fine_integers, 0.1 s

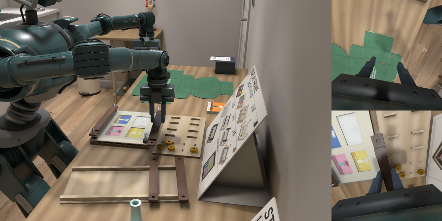R 454 -21 94, 0 0 -100, 100 6 0, 25. L 326 398 154, 0 0 -100, -100 0 0, 60. Base. Camera 660 -1060 588, -16 90 -40, 99 17 0
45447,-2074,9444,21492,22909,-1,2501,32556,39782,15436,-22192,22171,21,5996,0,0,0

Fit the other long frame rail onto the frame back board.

43917,2740,9470,21777,22636,-7,1301,32565,39779,15490,-22192,22169,8,5996,-9,-6,0
